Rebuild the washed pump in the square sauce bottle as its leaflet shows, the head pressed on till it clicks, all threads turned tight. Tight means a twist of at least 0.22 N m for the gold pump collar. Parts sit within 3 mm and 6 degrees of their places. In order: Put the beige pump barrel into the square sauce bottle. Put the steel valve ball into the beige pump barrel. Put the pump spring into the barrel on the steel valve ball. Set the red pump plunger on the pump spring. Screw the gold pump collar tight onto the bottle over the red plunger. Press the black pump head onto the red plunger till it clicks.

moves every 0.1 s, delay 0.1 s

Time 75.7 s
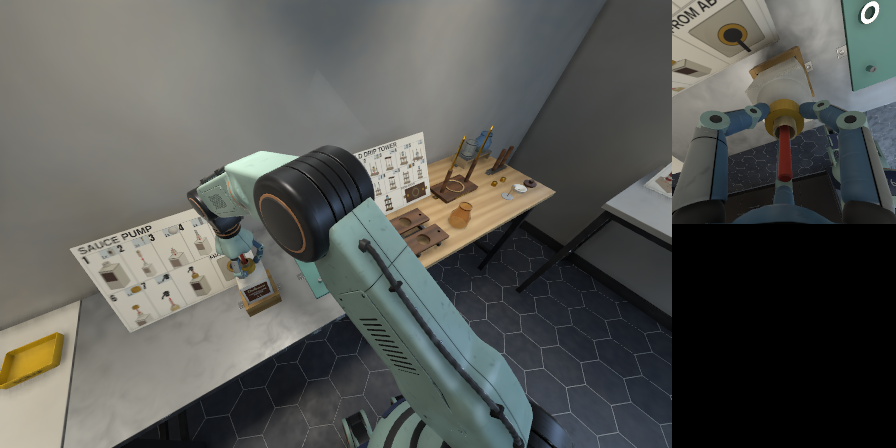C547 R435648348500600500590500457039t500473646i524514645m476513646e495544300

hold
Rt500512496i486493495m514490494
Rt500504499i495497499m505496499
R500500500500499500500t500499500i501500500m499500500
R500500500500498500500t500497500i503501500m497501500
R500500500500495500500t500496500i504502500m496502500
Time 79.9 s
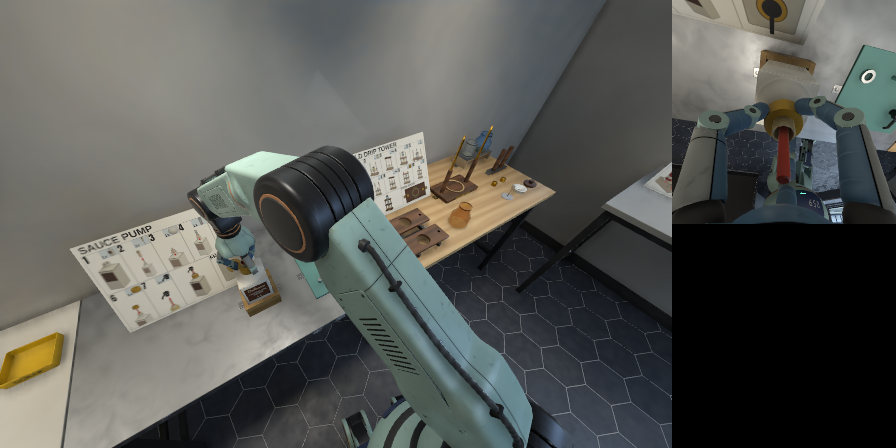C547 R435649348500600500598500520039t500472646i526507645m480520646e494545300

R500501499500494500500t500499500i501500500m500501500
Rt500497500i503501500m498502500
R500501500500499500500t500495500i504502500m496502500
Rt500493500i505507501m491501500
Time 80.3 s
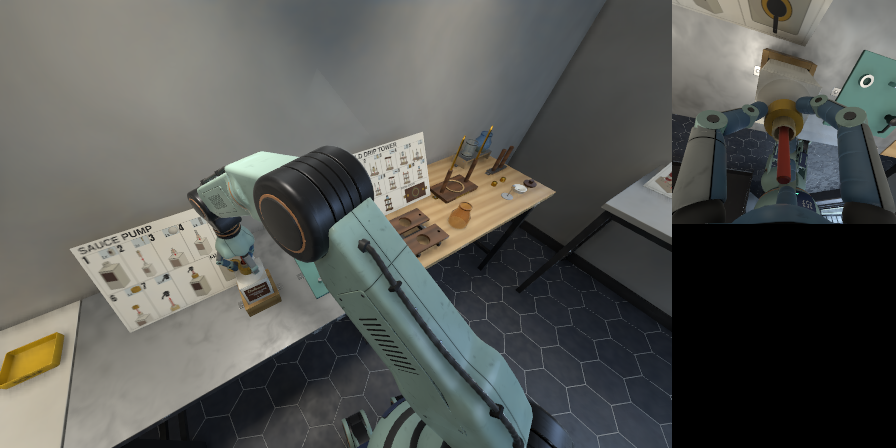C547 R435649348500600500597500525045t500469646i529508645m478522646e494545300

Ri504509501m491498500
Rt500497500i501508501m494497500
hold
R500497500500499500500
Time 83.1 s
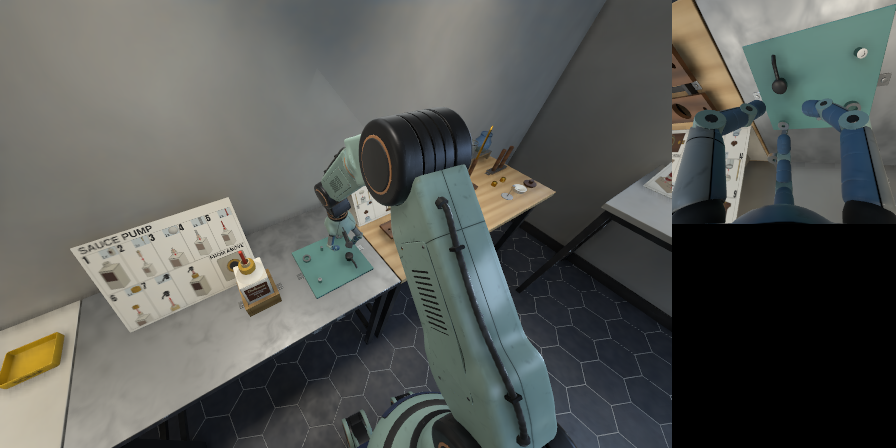C547 R509667382507599508402506516048t500468647i528516647m472516647e525543318

R512541506491486508500
R506531502496491504500
R502519500499495501500
R500508499
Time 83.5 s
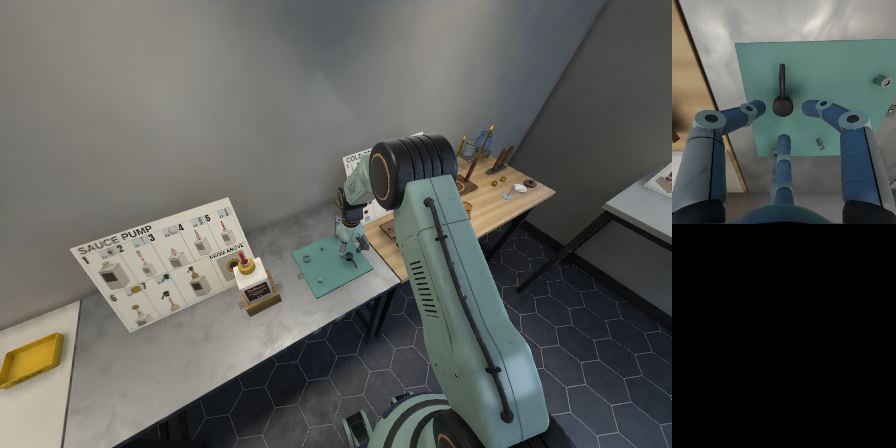C547 R513681384500600500400500502048t500468647i528516647m472516647e528554326

hold
hold
R500506501t500501500i499500500m501500500
R501512502t500506499i492496498m507496498
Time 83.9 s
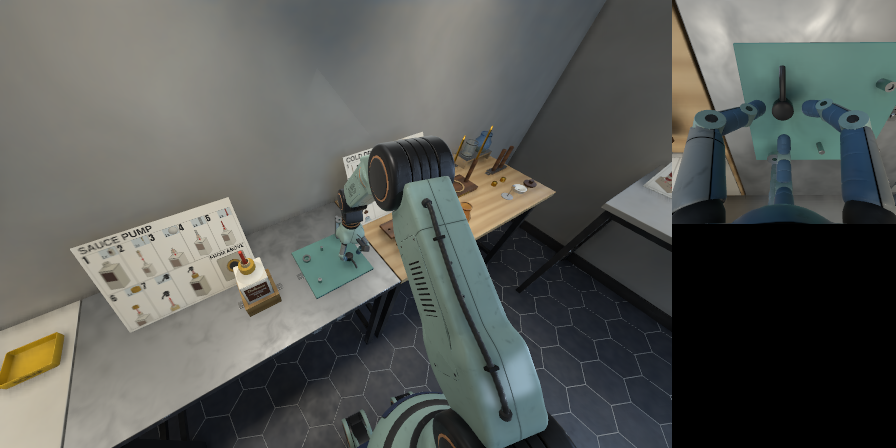C547 R513682384500600500400500501048t500468647i528516647m472516647e528555327

R501513501500501500500t500503500i497498500m503498500
R500510500t500508498i491494497m509494497
R500508500t500500501i502501501m499500501
R500507500m498501501
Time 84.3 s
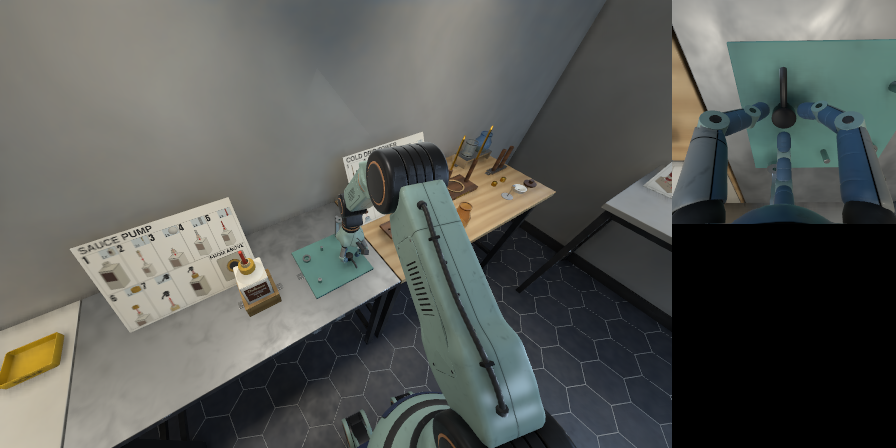C547 R513687384500600500400500502033t500474646i521512645m479512645e527559329

Rt500497501
hold
R500500500t500506500i495497500m504498500
Rt500506500i495497500
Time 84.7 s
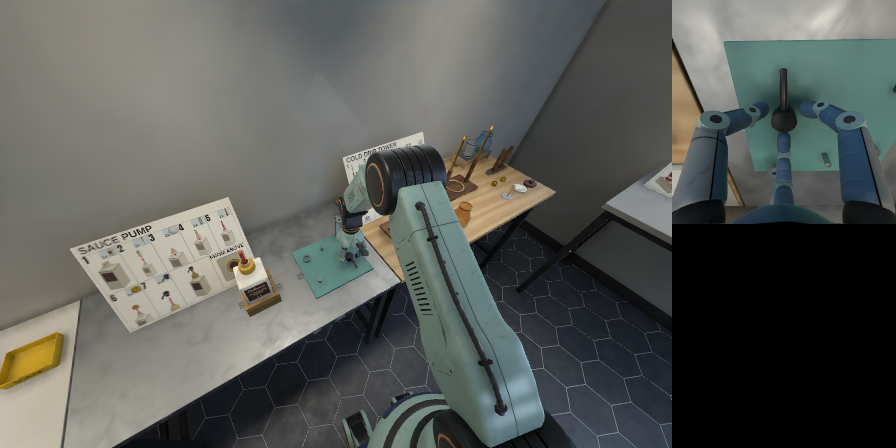C547 R513688384500600500400500502039t500473647i524514647m476514647e527559329

Rt500506500i495497500m505498500
Rt500506500i495497500m505498500
Rt500506500i495497500m504497500
Rt500501500i499499500m504497500
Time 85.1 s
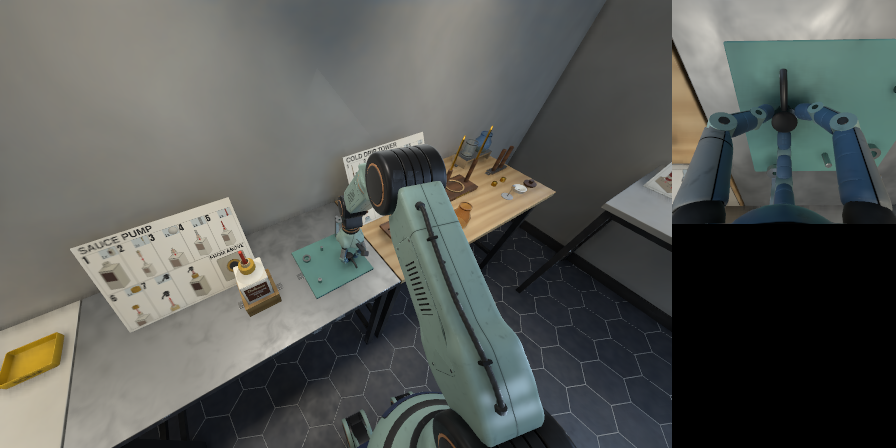C547 R513688384500600500400500502027t500479648i519511648m481511647e527559329

Rt500503499i497498499m501499500
Rt500511495i487493493m511494494
Rt500519491i478487487m520489488
Ri479488488m519489489
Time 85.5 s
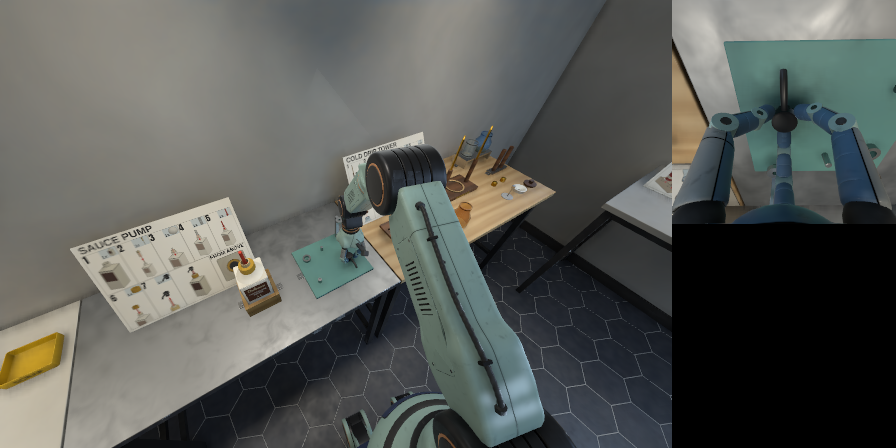C547 R513688384500600500400500502024t500480647i518511647m483510646e527559329

Rt500517492
Ri480488489
Rm518490490
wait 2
R500489500
R499477500
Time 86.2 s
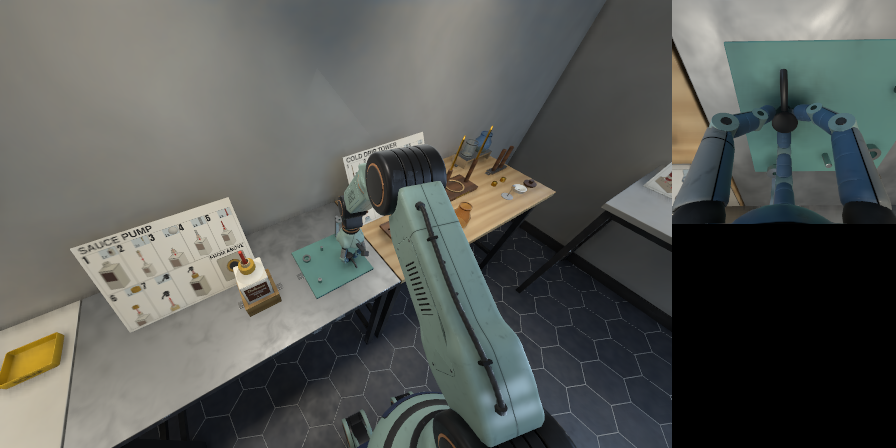C547 R513686384500600500400500502024t500481647i518511647m483510646e527558328

R498465499
R496457498
R491449496t500517492i479486488m519489489
R485445492t500519490i477485486m522488487
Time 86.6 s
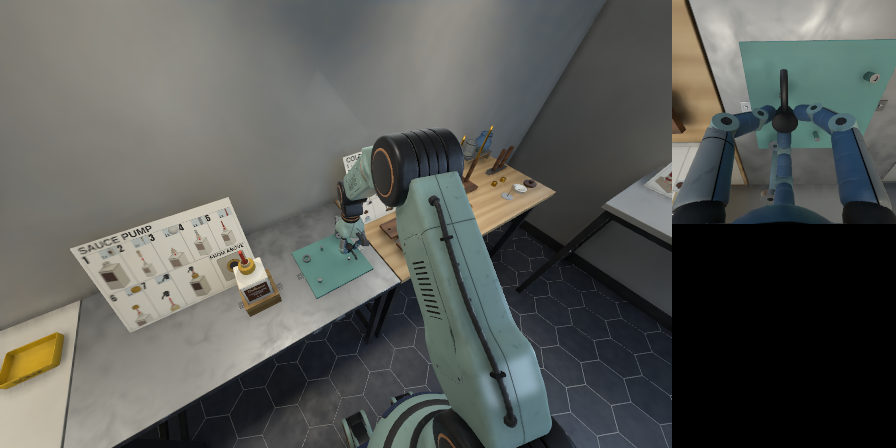C547 R511668383500600500400500502024t500481647i518511647m483510646e528546321

R477445489t500521489i474484484m524486485
R472448487t500522488i473483482m525486484
R466452485
R461456483
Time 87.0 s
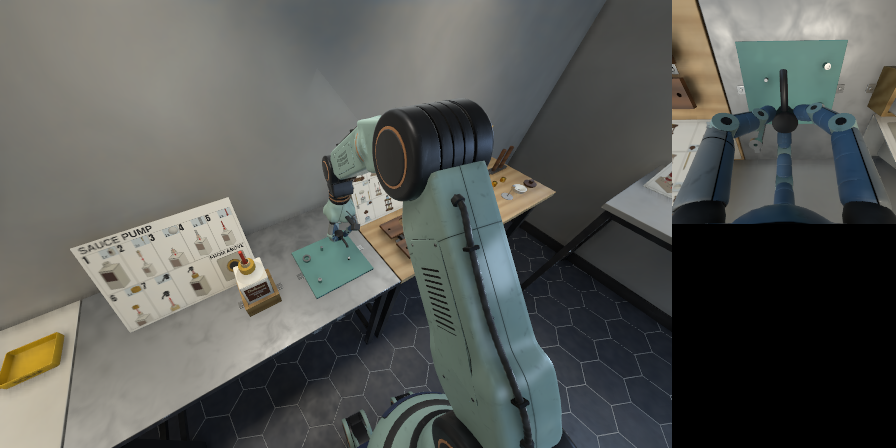C547 R499645378500600500400500502023t500481646i518511647m484510646e526534310

R457460480
R455464479500500500500
R452469478
R451474477
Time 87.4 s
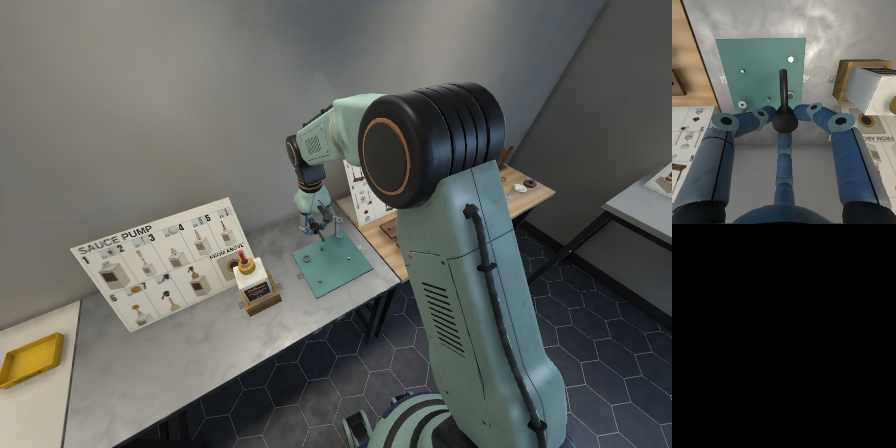C547 R479629369500600501400500502023t500481646i518511647m484510646e520529301

R449478477
R447481476
R446487475
R446491475
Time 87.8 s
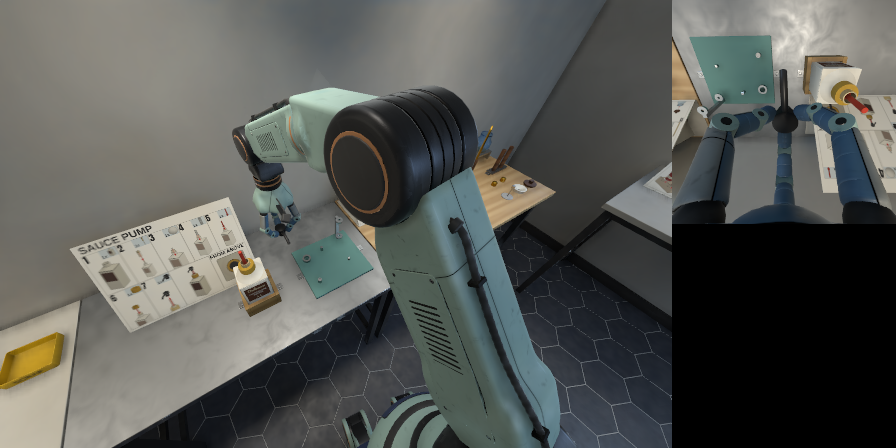C547 R457621358500600500400500502023t500481646i518511647m484510646e511530297

R448498476
R454504479t500520490i475484484m522487486
R467510485t500521489i473483482m525485484
R481512492
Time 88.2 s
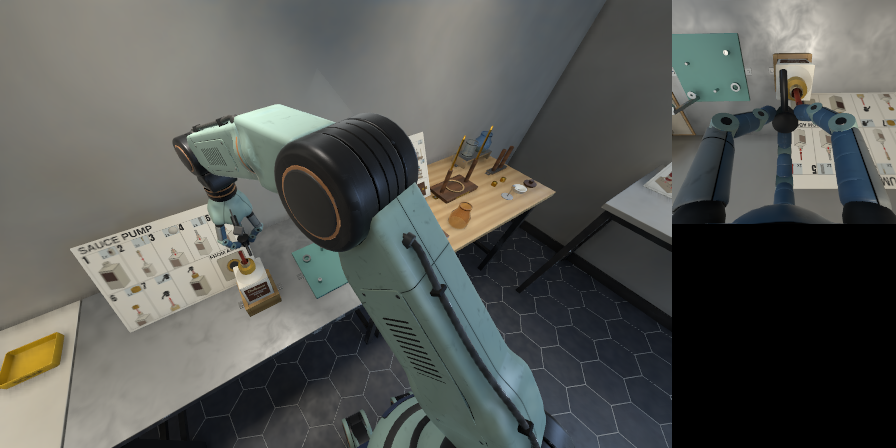C547 R437622349500600500400500502023t500481646i518511647m484510646e501535295

R492508497t500519491i476484485m522487487
R498503499t500515493i480487489m517490490
hold
hold
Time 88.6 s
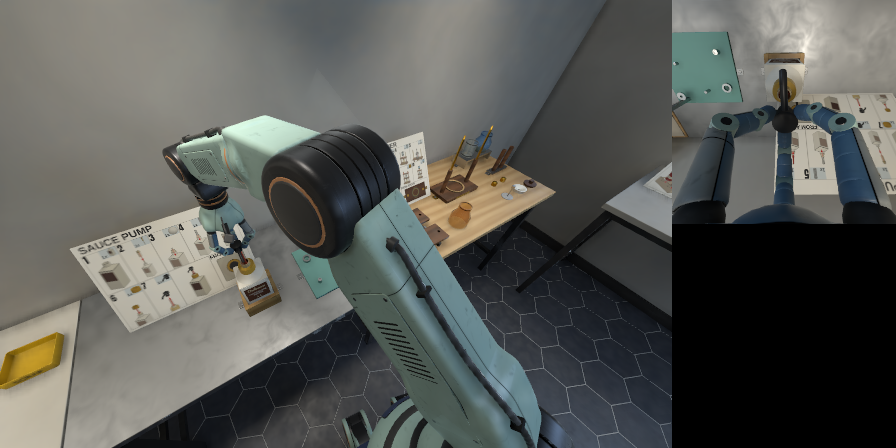C547 R435624348500600500400500502024t500481647i518510647m484510646e499536295

R501503500500502500500i480487488
R501506500500504500500
R500508500
R500508500500501500500
